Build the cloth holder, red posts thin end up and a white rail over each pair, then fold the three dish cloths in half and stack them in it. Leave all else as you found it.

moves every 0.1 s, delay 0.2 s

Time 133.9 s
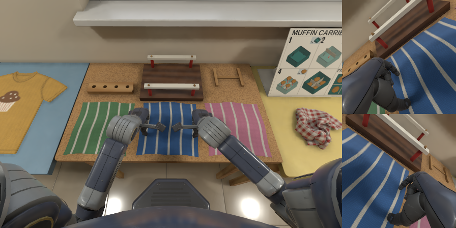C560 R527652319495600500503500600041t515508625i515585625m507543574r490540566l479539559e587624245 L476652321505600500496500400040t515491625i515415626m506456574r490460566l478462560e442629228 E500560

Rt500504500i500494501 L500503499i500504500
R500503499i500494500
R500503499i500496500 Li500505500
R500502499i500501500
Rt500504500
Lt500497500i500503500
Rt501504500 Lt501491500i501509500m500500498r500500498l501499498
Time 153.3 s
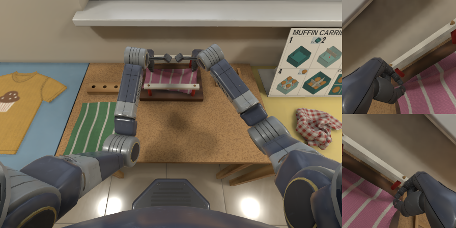C560 R529636388495599515501485599000t516541623i517555624m506545562r490543556l478542551e575610291 L480636388505599516501516401000t516462623i517446624m507455562r490457556l478458551e465618282 E500560

R500501501501500500500t501508497i501490496m500500501r500500501l500500501 L500501500501500500500t500492497i501507497m500500501r500500501
R500502502503500500500t500498500i500500499m500500504r500499502l501498502 L500502501502500500500t500507501i500492501m500500504r500501504l500500502
R500503501503500500500t499487501i498512501m500499509r500499505l500499504 L500503502503500500500t499524502i498475502m500501508r500502508l501503505
R500502501503500500500t499483501i498515501m500499507r500498505l500498505 L500502502503500500500t499530502i498470502r500501506l501503507
R500502502503501500500t499485501i498514501l500499504 L500502502503500499500t500523500
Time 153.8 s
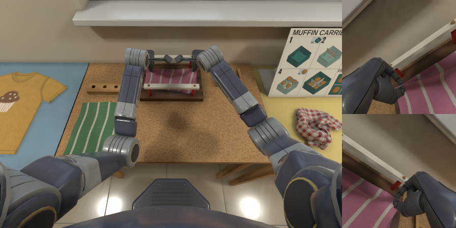C560 R529637389495598518501482598000t516540623i517555624m506545565r490542557l478541552e575610291 L480637389505598517501517402000t515464623i516443624m507455565r490458558l478458552e465618282 E500560

R499502502503501500500t500492501m500500502r500500502l500500502 L500502502503500499500m500500505r500500502l500500504
R499502502503500500500i500502500m500500502r500500502l501500502 L499502502503500500500r500500502l500500502
R500502502503500500500m500500502r500500502 L500502502503500500500t500501500
R501503502503500500500m500500502r500500502 L500502502503500500500r500501501
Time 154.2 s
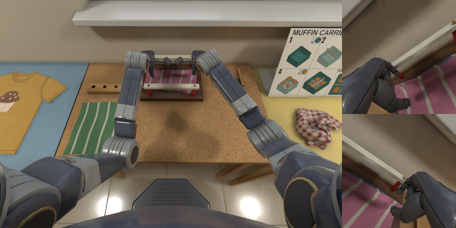C560 R529638390495597523502477597019t515523624i515571625m506544572r490541563l478540557e575612289 L480638391505597522501522403040t515491624i514416626m507456574r490459564l478461559e464619280 E500560

R500501500m500500502r500500502l500500502 L500501500503500500500r500501501
R500493493501500500500 L500494493
R500485486r500499501 L500486486500500500500
R499484484499500500500r500499501 L500483484499500500500
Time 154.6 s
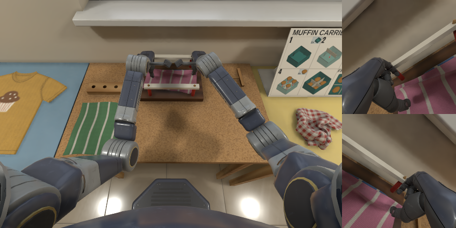C560 R529638390495597525502475597019t515523625i515571625m506544574r490541565l478539559e575613288 L480638390505596526501526403041t515492624i514416626m507456574r490460566l478461560e464621279 E500560

R499487486 L500486486498500500500
R500492492 L499492492
hold
hold
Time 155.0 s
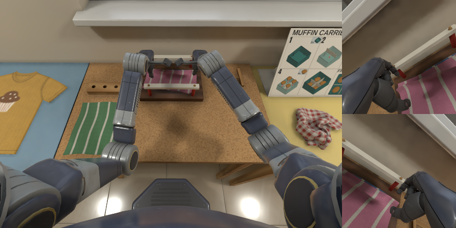C560 R529632385495597525502476597019t515523625i515571625m506544574r490540566l478539560e576614286 L480632385505597524501524403041t515492624i514416626m507456574r490460566l478461560e464621277 E500560

hold
R497509499t500505500i500496500 L500499499
R496518498t500506500i500490500
R496520497t500506500e499504496
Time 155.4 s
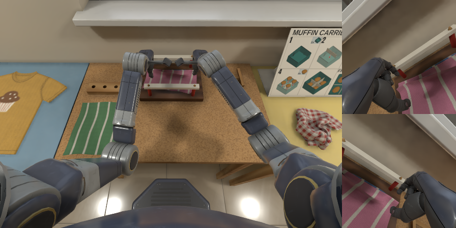C560 R529634385495597524502476597018t515524625i515570625m506544574r490540566l478539560e576614286 L480633385505597524501524403041t515492624i514416626m507456574r490460566l478461560e464621277 E500560

R496518498t500505500i500495500
R498513499t500505500i500497500
R499508499t500502499i500497499
Rt500507498i501491498m500500499r500500499l501500498
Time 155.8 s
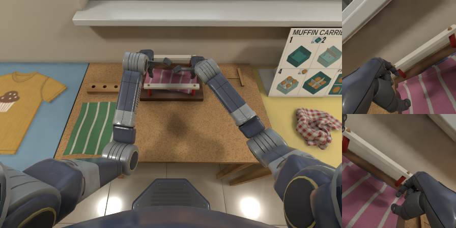C560 R527642384495597524502476597007t515531625i515561625m506544574r490540566l478539560e575616284 L480632385505597524501524403041t515492624i514416626m507456574r490460566l478461560e464621277 E500560

Rt500501500i500500501m500500501r500500501l501500500
Ri500503501r500500501
Rm500500501r500500501l500500501
hold
